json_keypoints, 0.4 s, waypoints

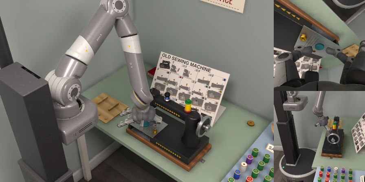R 423 -104 119, 31 21 -93, -54 84 1, 39, tips 0 -33 158, 30 125 157, 0 30 160, -30 125 157. Base. Camera -517 -943 1321, 57 54 -62, 67 -74 -2
{"arm": {"points": [386.1, -128.9, 230.4, 438.8, -128.9, 118.6, 406.6, -79.1, 119.1], "thumb": [0.0, -32.6, 158.0], "index": [30.3, 124.8, 156.6], "middle": [0.0, 29.9, 160.3], "ring": [-30.3, 124.8, 156.7]}, "base": [0.0, 0.0, 0.000]}

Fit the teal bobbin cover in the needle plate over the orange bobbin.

{"arm": {"points": [345.7, -177.1, 252.0, 397.1, -177.1, 139.6, 364.9, -127.2, 140.6], "thumb": [0.0, -32.5, 158.1], "index": [30.3, 125.6, 156.8], "middle": [0.0, 29.2, 160.2], "ring": [-30.3, 125.1, 156.2]}, "base": [-0.1, 0.0, 0.000]}
